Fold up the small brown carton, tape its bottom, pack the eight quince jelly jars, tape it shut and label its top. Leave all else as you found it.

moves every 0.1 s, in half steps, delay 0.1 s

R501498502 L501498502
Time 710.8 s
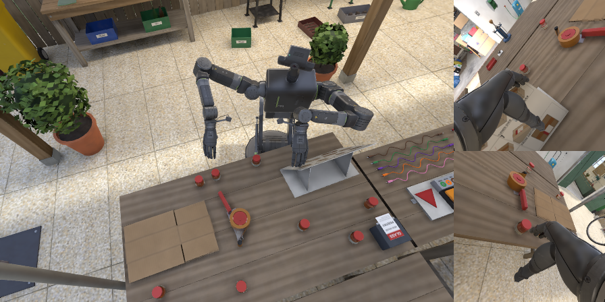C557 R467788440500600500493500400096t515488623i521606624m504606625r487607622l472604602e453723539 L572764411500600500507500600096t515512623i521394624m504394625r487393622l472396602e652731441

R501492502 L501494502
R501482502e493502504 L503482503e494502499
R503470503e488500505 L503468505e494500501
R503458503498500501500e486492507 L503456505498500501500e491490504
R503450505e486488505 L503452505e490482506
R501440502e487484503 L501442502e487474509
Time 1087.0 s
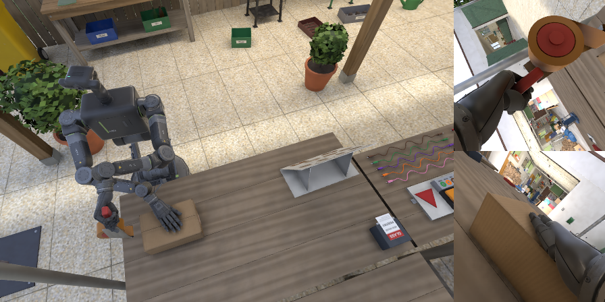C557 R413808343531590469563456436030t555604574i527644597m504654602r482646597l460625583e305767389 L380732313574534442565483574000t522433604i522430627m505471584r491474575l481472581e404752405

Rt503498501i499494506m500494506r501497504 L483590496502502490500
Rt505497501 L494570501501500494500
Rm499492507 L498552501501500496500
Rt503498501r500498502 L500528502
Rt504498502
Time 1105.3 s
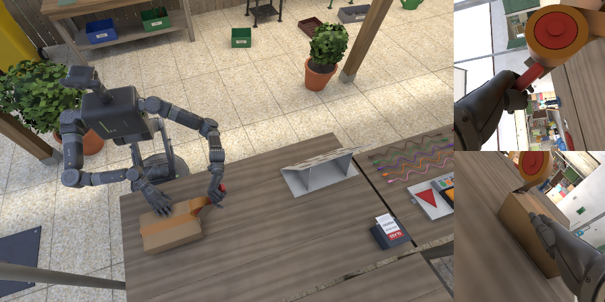C557 R396803365517597482567475430029t556604574i527643597m505652603r482646596l460625583e292762384 L487751345559541430569521570000t521432582i523432625m504465573r492470570l483472580e459765462

R505470495507500506500m500483514r500501499 L520416511
R503466497 L507412506499500506500m500501492
R494460501i500500499m500489508 L501412504
R474454512503500503500e486470488 L499424504
R451442523m500507495e466464486 L499436504499498504500
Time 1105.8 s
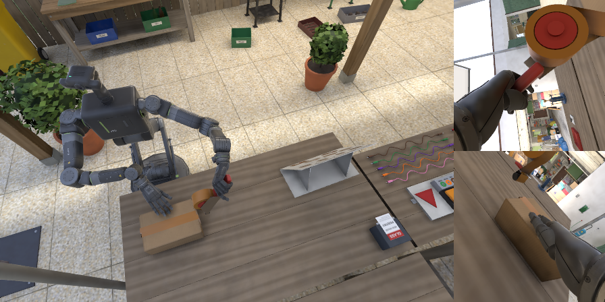C557 R397795364515598485568479430019t556604574i527643597m505634618r482647595l460625583e292756382 L492732346558541430569522569000t521432582i523432625m504465573r492470570l483472580e460756456

R435432531503500503500m499514490 L499452504
R432428535m499513489 L497466503499500504500
R439434532503500503500m499510491 L497484503
R450446527m500507492
R462460520
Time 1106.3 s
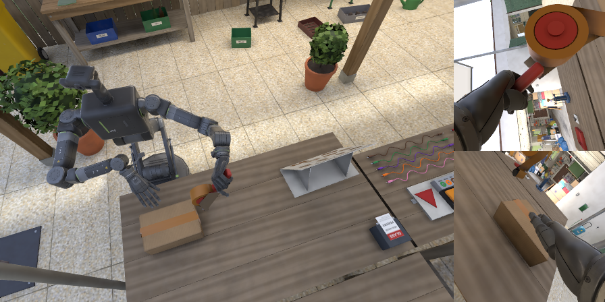C557 R382780371513598487568482429028t556604574i527643596m504650606r482648595l460625583e281749379 L492724347558541430568522570000t521431582i523432625m504465573r492470570l483472580e460753454

R474472514
R486486507m500501499
R493494502
L497494503
R498498501
hold
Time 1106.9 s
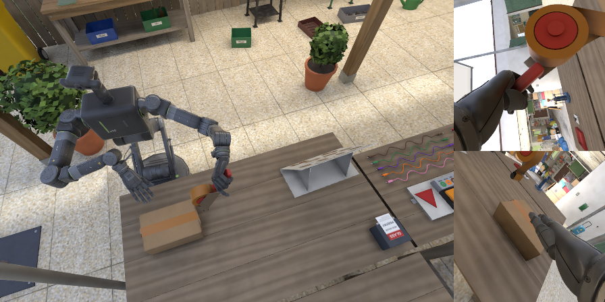C557 R378776374512598487568482429029t556604574i527643596m504653602r482648595l460625583e279747379 L492724347558541430568522570000t521431582i523432625m504465573r492470570l483472580e460753454

hold
hold
L495494503
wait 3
R498494501 L495490503
R497484503e505504505 L495480505e497488497
R497468503e509506513 L495464505e495474497
R497452503e510500517 L496448507e491460494
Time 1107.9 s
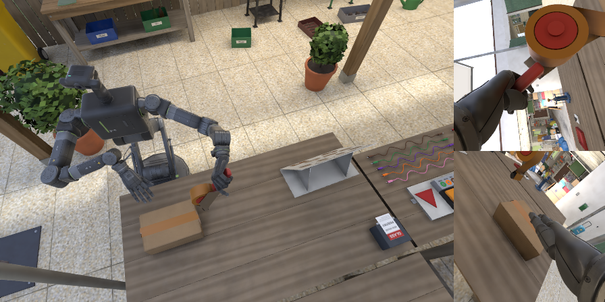C557 R378773374512598487568482429029t556604574i527643596m504653602r482648595l460625583e279747380 L492721347558541430568522570000t521432582i523432625m504465573r492470570l483472580e460750453

R497444503e512492517 L497438505500500502500e490452489
R498448501e510484517 L497444503e490452491
R498452501e508480516 L498448501e491452494
R496458501e506478516 L496456501e493456496
R498458501e507476514 L496456501e493456496
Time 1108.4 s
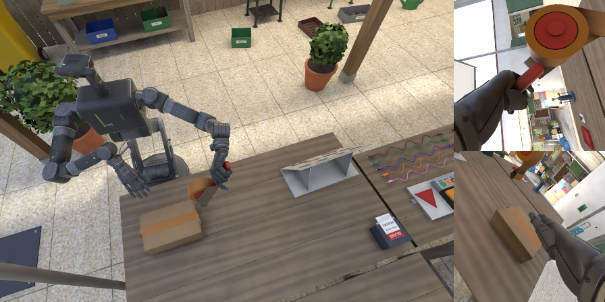C557 R378760374512598487568482429029t556604574i527643596m504653602r482648595l460625583e281743384 L492708347558540429568522569000t521431582i523432625m504465573r492470570l483472580e457739452

R498458501e507476514 L496456501e493456496
R498452501e509474513 L496452501e493454496
R498456501e507476512 L498452501e493454496
R498458501e509476513 L498456501e495456497
R498458501e509478513 L497456503e495456497
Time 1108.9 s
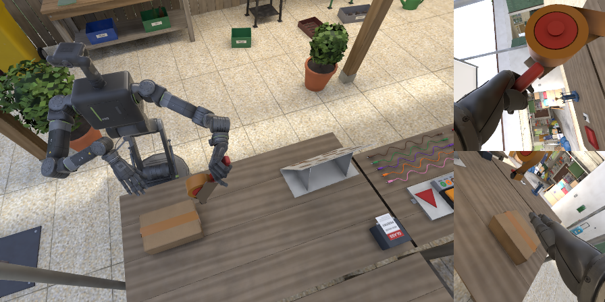C557 R378750374512598487568482429029t556604574i527643596m504653602r482648595l460625583e282737387 L492698347558540430568522569000t521431582i523432625m504465573r492470570l483472580e456728452

R496458501500500500500e511482513 L495456503e495458497
R498466501e511488515 L495460503501500504500e495462497
R498476501e512498517 L496474501e495472497
R496490501500500500500e511508513
hold
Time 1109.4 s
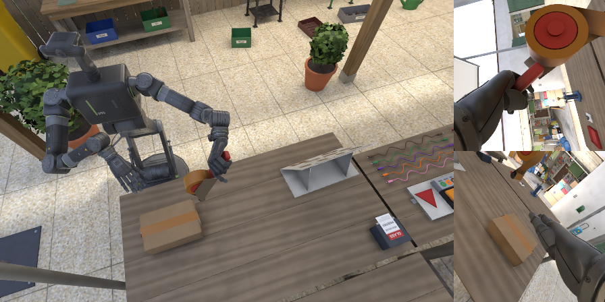C557 R378743373512598487568482429029t556604574i527643596m504653602r482648595l460625583e284735390 L492692347558541430568522570000t521431582i523432625m504465573r492470570l483472580e455721451

R497500503
hold
hold
L491508518499490512500
L488528532499480522500
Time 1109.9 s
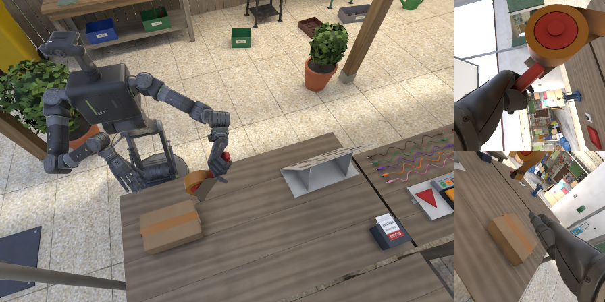C557 R378744374512598488569483429029t556604574i527643596m504653602r482648595l460625583e284736391 L492692347559542431566524571000t521431582i523432625m504465573r492470570l483472580e455722452

L482550549496470534500
L478564563496462542500
L475572570494456548500e500568568
L476576572493452552500e489570555
L477578570493452552500e479572544
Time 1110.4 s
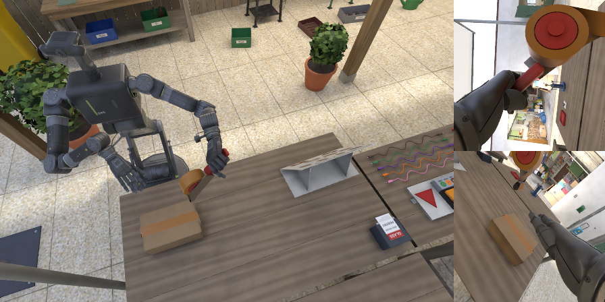C557 R378743374512598487569483429029t556604574i527643596m504653602r482648595l460625583e284736391 L488710363562559448530543585000t521432582i523432625m504465573r492470570l483472580e457737468

L478580573493450554500e471574536
L480580573493450554500e463574526
L481580576495450554500e458572521
L481580576495452552500
L479582575495450554500
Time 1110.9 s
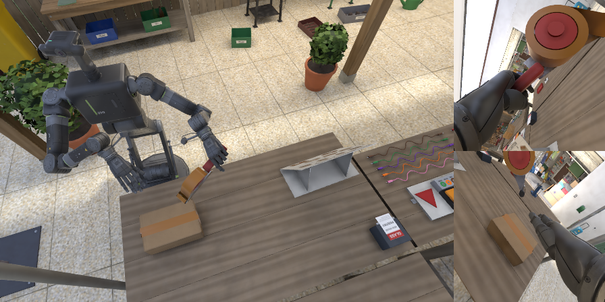C557 R378744373512598488569483429029t556604574i527643596m504653602r482648595l460625583e284736391 L483731381549581467475549584000t521432582i523432625m504465573r492470570l483472580e448754476

L480582573493450554500
L480582573493450554500
L481582576493452552500
L481584576495452552500
L481586578493450552500
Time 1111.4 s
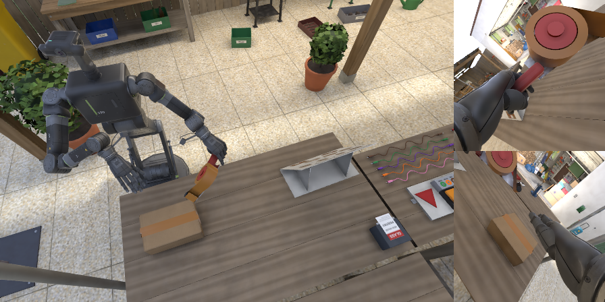C557 R378744374512598488569483429029t556604574i527643596m504653602r482648595l460625583e284736391 L478753400522595478427531560000t521431582i523432625m504465573r492470570l483472580e434769480

L481584576493450552500
L481584578493452552500
L481586578493452552500
L481586576493452552500
L481588578493452552500
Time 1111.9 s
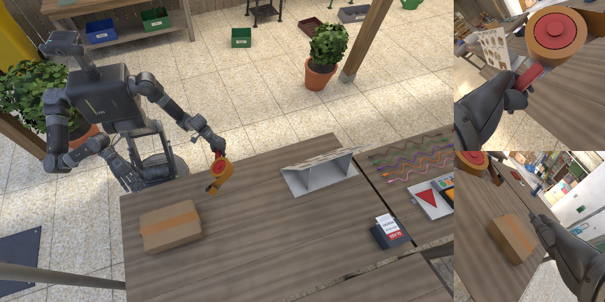C557 R378744374512598487569483429029t556604574i527643596m504653602r482648595l460625583e284736391 L473775419490597476403496522000t521431582i523432625m504465573r492470570l483472580e419779484

L481586578492452550500
L481586578492454548500
L483576570494458542500e450520521
L485566560495464536500e470512538
L489546545496474526500e486506548
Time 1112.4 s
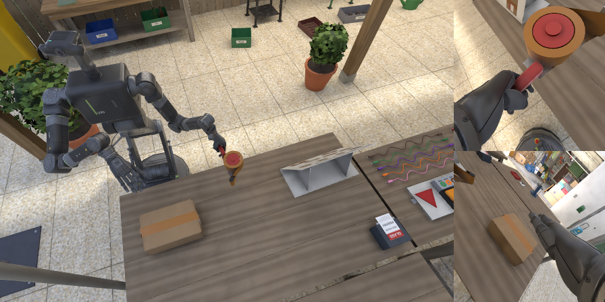C557 R378744374512598487569483429029t556604574i527643596m504653602r482648595l460625583e285736391 L469795436465586463410458487000t521431582i523431625m504465572r492470570l483473580e406784488

L492532533496480517500e492502548
L496514517496490507500e494502532
L496502507498496501500
Ll502500498
L498494500499500496500l502500497
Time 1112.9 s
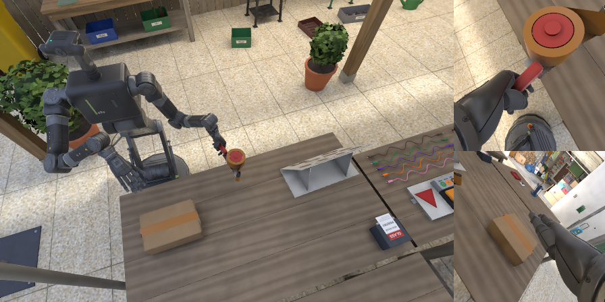C557 R378743374512598487569482429029t556604574i527643596m504653602r482648595l460625583e285736391 L467800440460582458416449479000t521431582i523431625m504465572r492470570l483473579e406784494

L500494500498500493500
Lm500501492
L498494501498500493500
hold
hold
